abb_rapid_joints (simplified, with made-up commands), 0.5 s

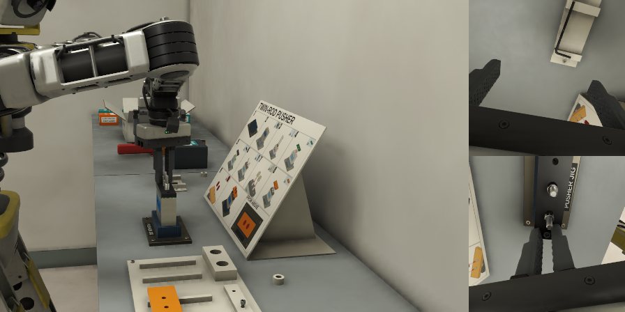R joints 105 21 -108 113 -82 73 -20, 355 -34 116, 0 0 -100, -95 -31 0, 13. L joints 105 63 -105 118 -85 85 -36, 383 256 142, 0 0 -100, 100 0 0, 110. Torso joints 434. Base. Camera 193 -1206 436, 26 94 -22, 97 -26 3
T_ROB_R: MoveAbsJ [105.2,20.6,-108.4,112.5,-81.6,72.9,-19.8], v10, fine, tool0;
T_ROB_R: g_MoveTo 12.7;
T_ROB_L: MoveAbsJ [104.9,62.8,-105.0,118.3,-84.8,85.3,-35.7], v10, fine, tool0;
T_ROB_L: g_MoveTo 109.7;
Set_torso [434.3];
Set_base [0.0,0.0,0.0];

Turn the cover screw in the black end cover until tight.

T_ROB_R: MoveAbsJ [105.4,20.6,-108.5,112.6,-81.4,72.7,-14.1], v10, fine, tool0;
T_ROB_R: g_MoveTo 0.0;
T_ROB_L: MoveAbsJ [105.0,62.8,-105.0,118.3,-84.7,85.4,-35.7], v10, fine, tool0;
Set_base [-0.1,0.0,0.0];
